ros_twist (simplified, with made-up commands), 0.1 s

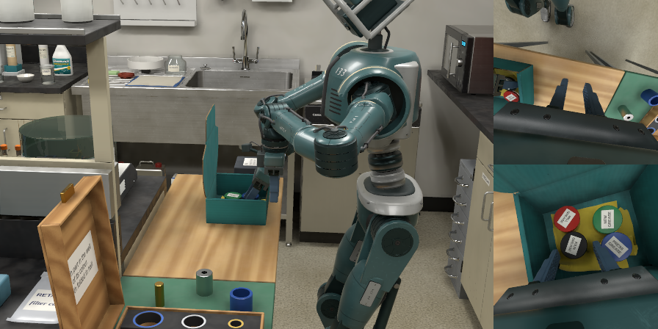R 372 36 47, 50 0 -87, -2 -100 -1, 63. L 288 249 152, 0 0 -100, 3 100 0, 30. Base. Camera 250 1772 760, 7 -94 -33, -100 -7 1

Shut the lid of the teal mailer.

right_twist: {linear: {x: -0.014, y: 0.004, z: 0.145}, angular: {x: 0.00, y: 0.00, z: 0.00}}
right_gripper: {position: 0.063}
left_twist: {linear: {x: 0.000, y: 0.000, z: 0.000}, angular: {x: 0.00, y: 0.00, z: 0.00}}
left_gripper: {position: 0.030}
cmd_vel: {linear: {x: 0.000, y: 0.000}, angular: {z: 0.00}}
